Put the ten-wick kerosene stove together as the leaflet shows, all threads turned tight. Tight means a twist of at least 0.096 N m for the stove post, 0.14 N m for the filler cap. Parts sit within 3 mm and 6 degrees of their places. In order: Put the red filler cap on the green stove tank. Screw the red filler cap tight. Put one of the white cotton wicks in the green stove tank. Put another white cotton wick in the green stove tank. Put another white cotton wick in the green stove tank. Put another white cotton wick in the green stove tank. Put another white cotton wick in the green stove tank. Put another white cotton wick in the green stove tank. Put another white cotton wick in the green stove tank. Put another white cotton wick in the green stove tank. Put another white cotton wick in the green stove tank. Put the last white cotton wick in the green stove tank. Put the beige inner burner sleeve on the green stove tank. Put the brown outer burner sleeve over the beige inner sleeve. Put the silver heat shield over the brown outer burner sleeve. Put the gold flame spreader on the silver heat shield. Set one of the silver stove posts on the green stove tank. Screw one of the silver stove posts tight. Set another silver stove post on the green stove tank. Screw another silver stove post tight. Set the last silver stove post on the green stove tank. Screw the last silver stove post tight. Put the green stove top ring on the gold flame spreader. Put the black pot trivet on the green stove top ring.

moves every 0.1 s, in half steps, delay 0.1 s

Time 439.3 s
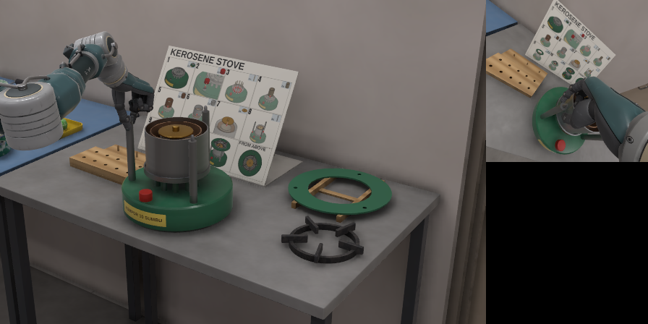C524 R438655663499600505560496580005t504532624i528559626m506545570r490542561l478541556e409613558

Rt509512498i494487496
Rt509512498i493486495
Rt509506499i494489496
Rt509506499
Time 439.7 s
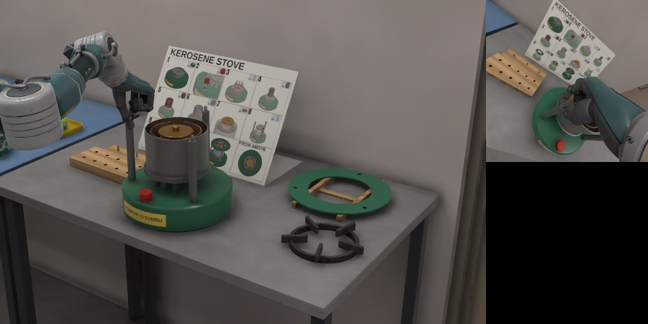C524 R438655663499600505560496580000t507539624i527556625m506545570r490542561l478541556e409613559

Rt510507498i494489496
Rt510508497
Rt511509497i495488495
Rt510510496i496487495
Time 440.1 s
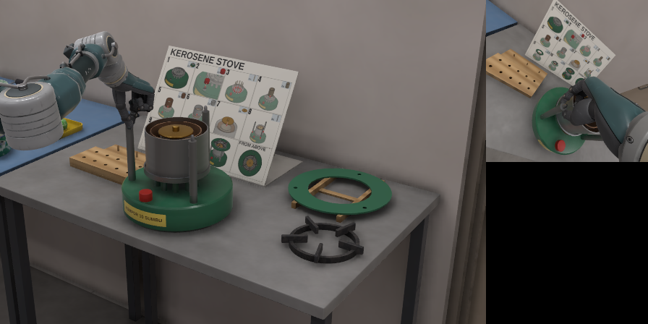C524 R438654663499600505560496580001t510536624i522559626m506545570r490542561l478541556e409613558

Rt510511496
Ri498487495
hold
Rt503497500i499503500
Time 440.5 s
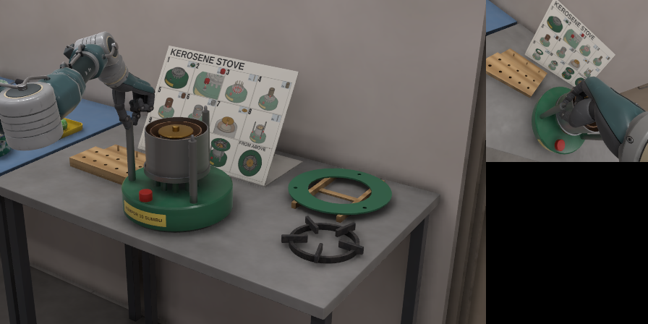C524 R439655662499600505561496580003t515534624i516559626m506545570r490542561l478541556e409613558

Rt502494500i499506500
Rt500494500i500505500
Rt495497500i505502500
Rt489502500i510498500
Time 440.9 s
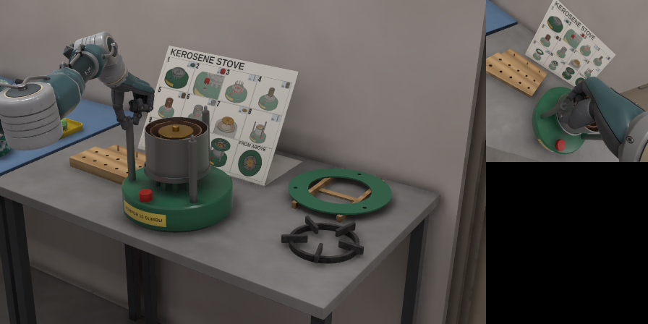C524 R438655663499600505560497580010t517529624i515563625m506545570r490542561l478541556e409613558

Rt487505500i512495500
Rt491507500i508494500
Rt499509499i501492498
Rt507512499i495489497
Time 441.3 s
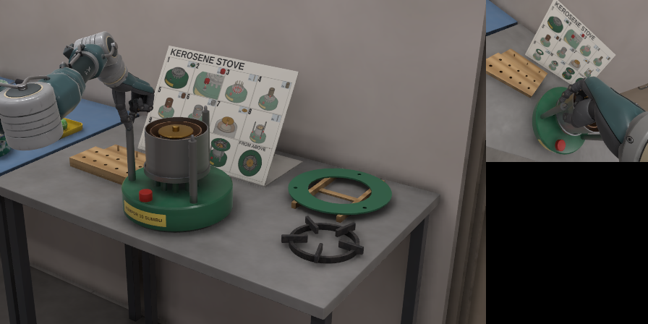C524 R438655663499600505560496580003t503534624i529559626m506545570r490542561l478541556e409613558

Rt510512497i493486495
Rt510506499i494489497
Ri495489496
Rt510506498
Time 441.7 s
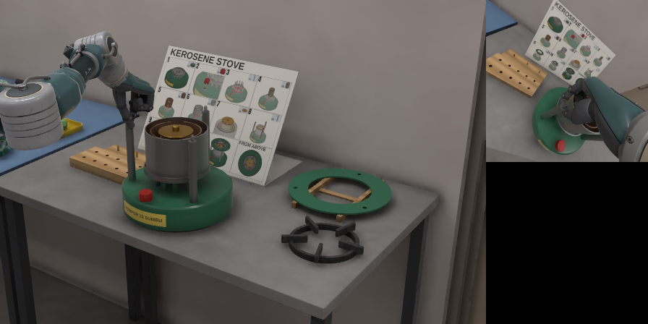C524 R438655663499600505560496580000t507538624i525557626m506545570r490542561l478541556e409613559

Rt510508497i496489495
Rt510509497i495488495
Rt510510496
Rt510511496i496487495
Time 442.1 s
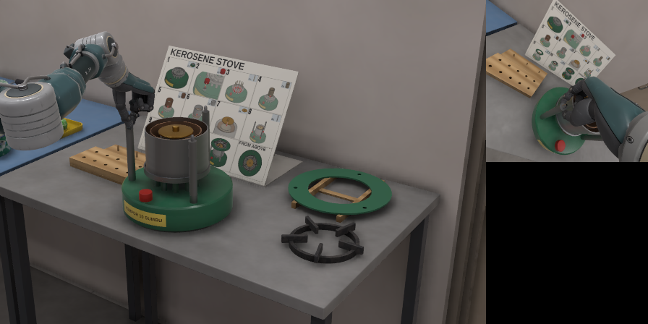C524 R438655663499600505560496580001t510536624i521559626m506545570r490542561l478541556e409613558

hold
Rt508512496
Rt504497500i499502500
Rt503494500i499505500
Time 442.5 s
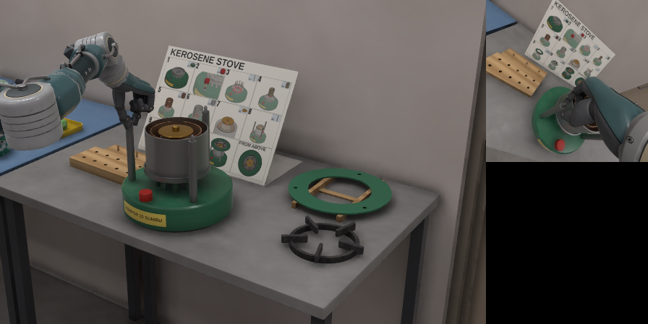C524 R439655662499600505561496579003t515534624i516558625m506545570r490542561l478541556e409613558

Rt502494500i499505500
Rt497497500i503503500
Rt491500500i508500500
Rt487504500i511497500
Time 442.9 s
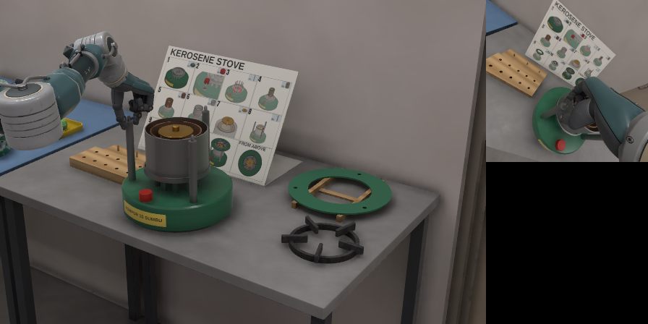C524 R438655663499600505560496580011t515528624i517563625m506545570r490542561l478541556e409613558

Rt488506500i510495500
Rt496508499i504493499
Rt505510499i498490498
Rt510513498i494486496
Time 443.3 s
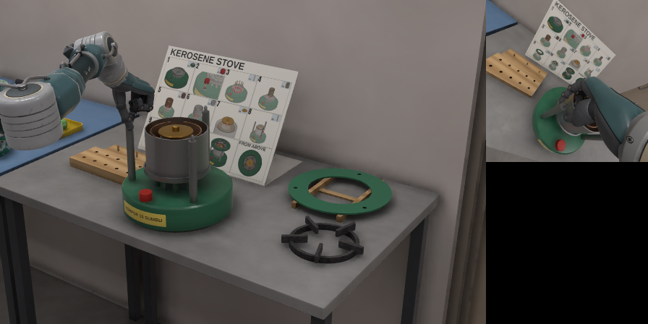C524 R438655663499600505560496580001t503535624i528558625m506545570r490542561l478541556e409613559

Rt511508499i494488496
hold
Rt509506498i494489495
Rt510507497
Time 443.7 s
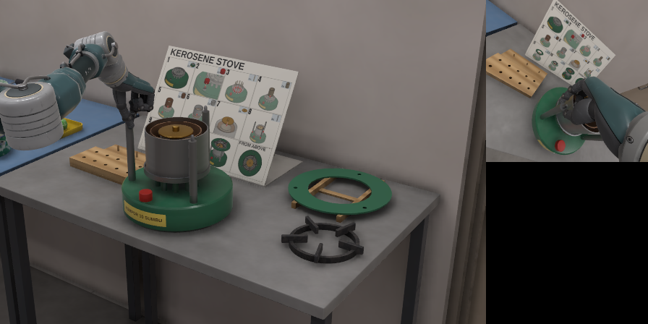C524 R438654663499600505560496580000t508538624i526557626m506545570r490542561l478541556e409613559

Rt510508497i495488495
Ri496488495
Rt510511496i496487495
Ri497487495
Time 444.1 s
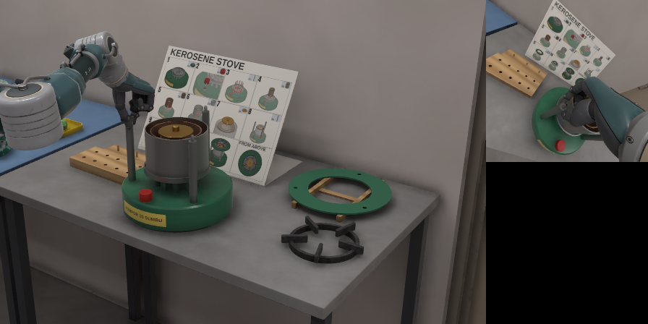C524 R438655663499600505560496580002t511535624i520559626m506545570r490542561l478541556e409613558

hold
Rt504498500i498501500
Rt503496500i498503500
Rt503494500i499505500
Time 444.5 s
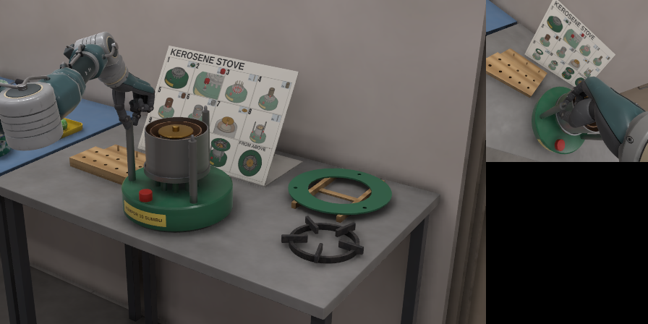C524 R439655662499600505561496580005t515533624i516560626m506545570r490542561l478541556e409613558

Rt500496500i501504500
Rt493499500i506502500
Rt488503500i511498500
Rt487506500i511495500
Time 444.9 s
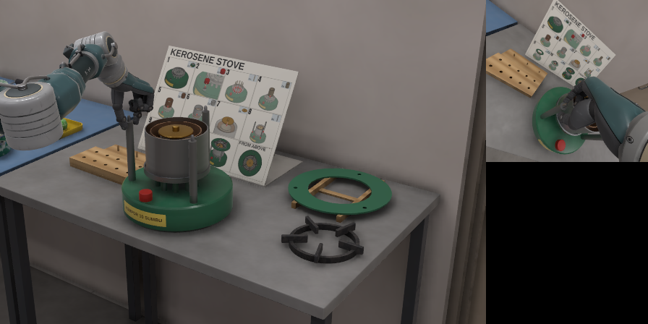C524 R438655663499600505560496580011t513528624i520564626m506545570r490542561l478541556e409613558

Rt493507499i507493499
Rt501509499i500491498
Rt508512499i495488497
Rt510512498i493486496
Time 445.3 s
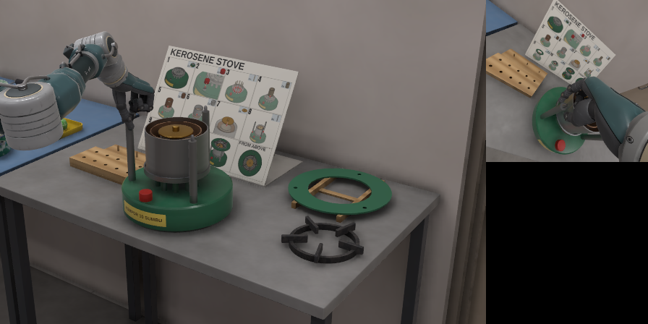C524 R438655663499600505560496580000t505537623i528557625m506545570r490542561l478541556e409613559

Rt510506499i494489496
hold
Rt510506498i495489495
Rt510508497i495489495
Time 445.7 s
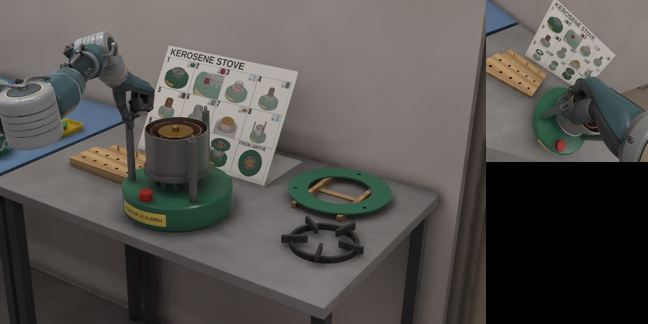C524 R438654663499600505560496580000t508538624i525557626m506545570r490542561l478541556e409613559

Rt511509497i495488495
Rt510510496i495488495
Rt510511496i496487495
hold
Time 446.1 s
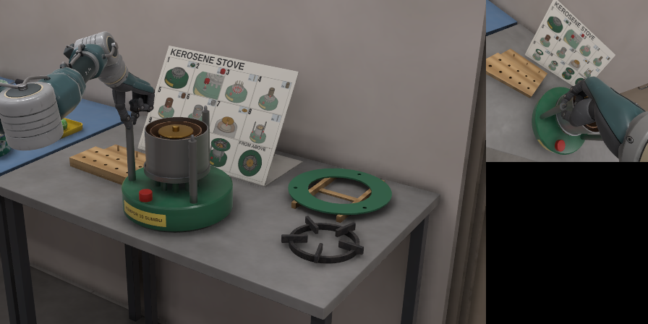C524 R438655663499600505560496580002t512535624i519559626m506545570r490542561l478541556e409613558

hold
Rt503497500i499502500
Rt502494500i499505500
hold
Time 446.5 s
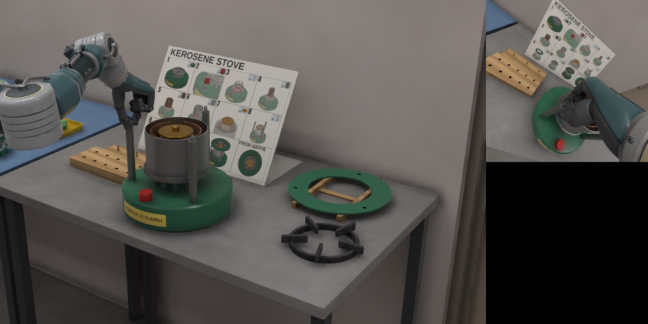C524 R438655662499600505561496580005t516532624i516560625m506545570r490542561l478541556e409613558

Rt496497500i504503500
Rt490501500i509500500
Rt487504500i512496500
Rt490507500i509494500
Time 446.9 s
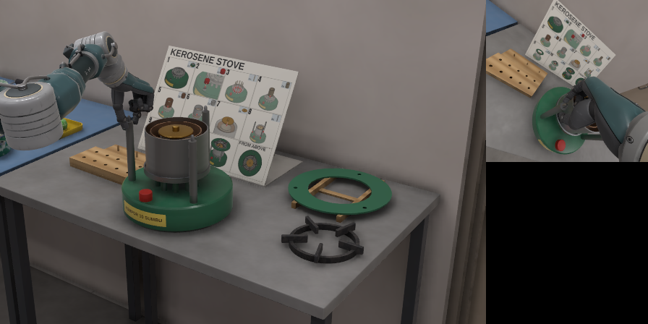C524 R438655663499600505560496580010t510529624i522563625m506545570r490542561l478541556e409613558

Rt498508499i503492499
Rt506511498i497489497
Rt510512498i493486496
Rt510507499i494489496
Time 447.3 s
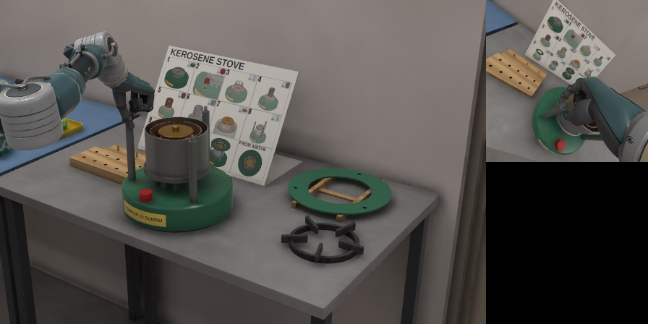C524 R438655663499600505560496580000t506538623i528556625m506545570r490542561l478541556e409613559

Ri494489496
Rt510506498
Rt510507497i495489495
Rt510509497i495488495
